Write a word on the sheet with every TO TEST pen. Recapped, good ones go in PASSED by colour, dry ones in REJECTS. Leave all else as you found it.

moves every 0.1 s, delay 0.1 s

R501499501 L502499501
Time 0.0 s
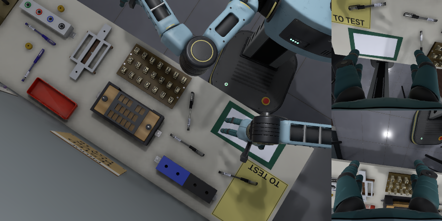C584 R474763371500600500591500459112t519434631i519566631m481566631r481434631e520710310 L559750257500600500409500541112t519566631i519434631m481434631r481566631e636706257

R501497501 L502497501
R501491500e500492500 L501491501e499492501
R502482500e501483499 L501482500e499483501
R502473500e501475499 L501473500e499475501
R502466501e500471500 L502467501e499471501
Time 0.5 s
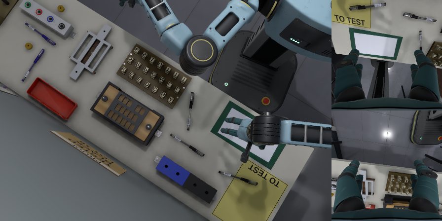C584 R474760371500600500591500459112t519434631i519566631m481566631r481434631e520708310 L559748257500600500409500541112t519566631i519434631m481434631r481566631e636703257

R501466501e500470500 L502467501e499470501
R501467501e500470500 L502468501e499470501
R501470500e500472500 L501470501e499472501
R501471500e500472500 L501471501e499472501
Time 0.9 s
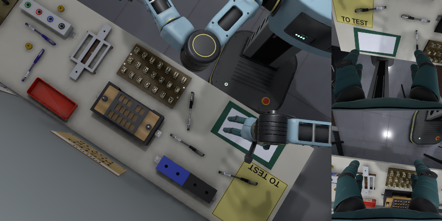C584 R474748371500600500591500459112t519434631i519566631m481566631r481434631e520695310 L560736257500600500409500541112t519566631i519434631m481434631r481566631e635691257

R501473500e500473500 L501473501e499473500
R502478501e500475499 L502478500e499476499
R502486501 Le501485499
hold
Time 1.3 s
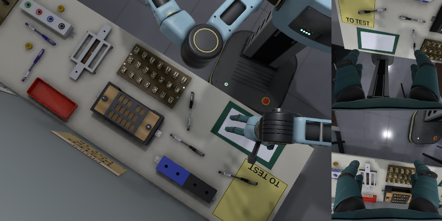C584 R474741371500600500591500459112t519434631i519566631m481566631r481434631e520689310 L559728257500600500409500541112t519566631i519434631m481434631r481566631e635684257

hold
hold
R496495494505501500500t500504500i500496500m500496500r500504500 L504501498505499505500t500495500i500505500m500505500r500495500
R490491486512502500500t500512500i500488500m500488500r500512500 L507504495510499510500t500488500i500512500m500512500r500488500
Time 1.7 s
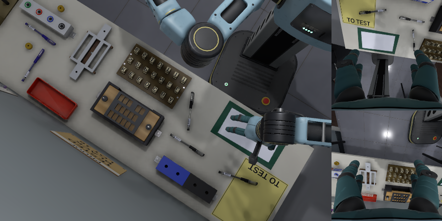C584 R474739371500600500591500459112t519434631i519566631m481566631r481434631e520687309 L559727257500600500409500541112t519566631i519434631m481434631r481566631e636683256

R481485473522504500500 L511509490519498517500t500488500i500512500m500512500r500488500
R474480462530505502500t500511500i500489500m500489500r500511500 L515512486526498522500t500489500i500511500m500511500r500489500
R469478453537506505500t500511499i500490499m500490499r500510499 L517515484533497527500t500489500i500511500m500511500r500489500
R467477448541505507500t500511500i500489500m500489500r500511500 L518516483537495531500t500489500i500511500m500511500r500489500
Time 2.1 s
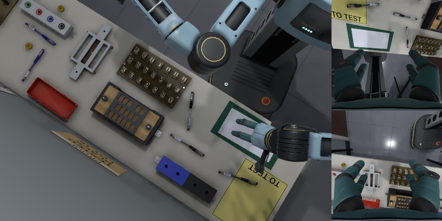C584 R469735365501598521590508456092t519446631i519554632m481554632r481446632e526693304 L562729255485597518410479538091t519553631i519446631m481446631r481554631e646689250

R468477446543504511500t500511500i500489500m500489500r500511500 L517517483539494533500t500489500i500511500m500511500r500489500
R471478445544502514500t500512500i500488500m500488500r500512500 L515517483539492534500t500489500i500511500m500511500r500489500
R476479445545499517500t500512500i500489500m500489500r500511500 L512517485538489534500t500489500i500511500m500511500r500489500
R482480445546496519500t500512500i500489500m500489500r500511500 L509517487538485533500t500489500i500511500m500511500r500489500
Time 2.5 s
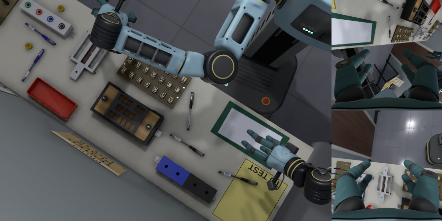C584 R457727348496577564585536462066t519460631i519542631m481542631r481458631e532706301 L566734250452570554423437514065t519540631i519458631m481458631r481542631e663708246

R488480446546493521500t500512500i500488500m500488500r500512500 L505517490539481532500t500488500i500512500m500512500r500488500
R493480446546491522500t500512500i500488500m500488500r500512500 L501516492539478530500t500488500i500512500m500512500r500488500
R497481447545488523500t500505500i500488500m500488500r500512500 L497515493540475527500t500494500i500512500m500512500r500488500
R501483448545486523500t500505500i500494500m500494500r500506500 L494513495541473523500t500494500i500506500m500506500r500494500
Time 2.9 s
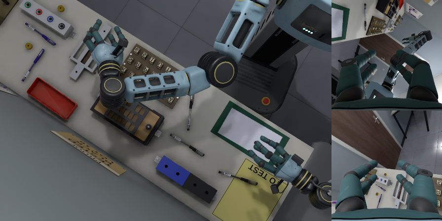C584 R451719330479531593575566495038t519475631i519529631m481529631r481471631e534718303 L567739246424521562452418469038t519526631i519471632m481471632r481529632e674729253

R504484449544483524500t500503500i500494500m500494500r500506500 L490512496542472517500t500499499i500503499m500503499r500497499
R507485449543480524500t500509498i500489497m500489497r500511497 L486510497543471513500t500492498i500510497m500510497r500490497
R509486449541477523500t500501499i500498499m500498499r500502499 L482510497544472508500t500499499i500502499m500502499r500498499
R511486448541475522500t500499500i500499500m500499500r500501500 L478510498544472503500t500494498i500510497m500510497r500490497
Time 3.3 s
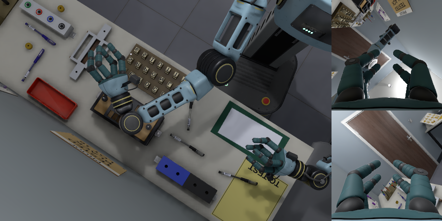C584 R451712312461476589553574543023t519481631i519520631m481520631r481480631e535729308 L563742244409479535485437424025t519520631i519479631m481479631r481521631e678747266

R514486448540473520500t500497501i500503501m500503501r500497501 L475511498544473498500t500502501i500498501m500498501r500502501
R517485447539472518500 L472513499542473494500
R522485447538472516500 L472516500540473489500
R527486446537472514500 L474518501539473484500
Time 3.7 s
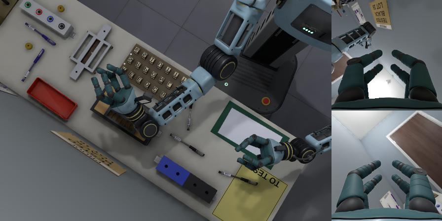C584 R454707294450432554518553583023t519480631i519519631m481519631r481481631e540742315 L555746241404473492513480403020t519519631i519482630m481482630r481518630e677757279

R533489446537473512500 L482519503538474479500e481505507
R537492446537473510500 L493518506536477475500
R541498447537474509500 L510516509534485470500
R543504448537475508500 L527513512531494468500
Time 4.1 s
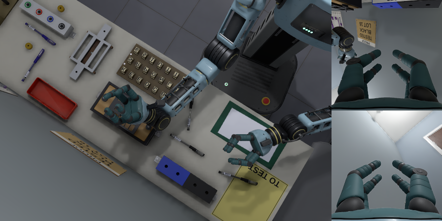C584 R463703274451413505484515598023t519480631i519520631m481520631r481480631e544754326 L548753240409505458542515411023t519520631i519480631m481480631r481520631e672760283

R545513449537476506500 L541511514528504467500e520469456
R547519450537477505500 L549509516525512468500e527465458
R547526452536479503500 L553507518522519471500e531463463
R547531454535480502500 L556504518521522474500e533464469
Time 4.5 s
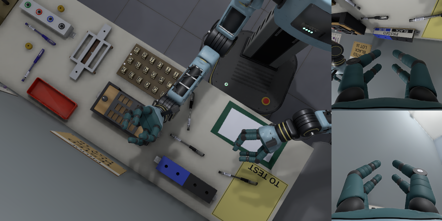C584 R477707256461418457458474587023t519480631i519520631m481520631r481480631e544760340 L559758244420549465551526418023t519520631i519480631m481480631r481520631e677752271

R548536455534480500500 L559501517521524480500e536467478
R549539457533481499500 L561497516522525485500e539472488
R550541459533482498500 L562494516520523493500
R552542461533484497500 L561491515517520499500
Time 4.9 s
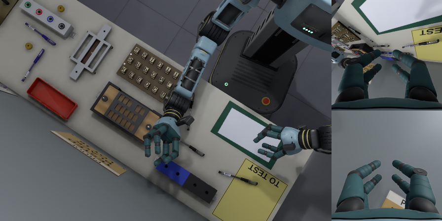C584 R495721237476446420439444556023t519480631i519520631m481520631r481480631e537761352 L581760251433574504535536414023t519520631i519480631m481480631r481520631e693739263

R552543464533486496500 L556492515513515504500
R552545467535487496500 L549493515510512505500
R548547472538490496500 L539495513507508505500
R543549479541492497500 L529495510504506504500
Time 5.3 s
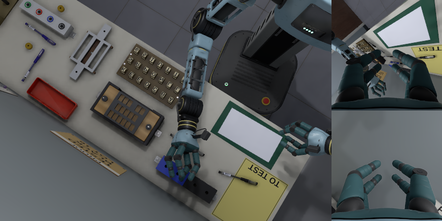C584 R510734225487475404429434526023t519480631i519520631m481520631r481480631e531758353 L598758256434571524521549415023t519520631i519480631m481480631r481520631e705735267

R534549490545495498500 L517497506502503503500
R526548501549496500500
R517544515553496503500
R511539527555495505500
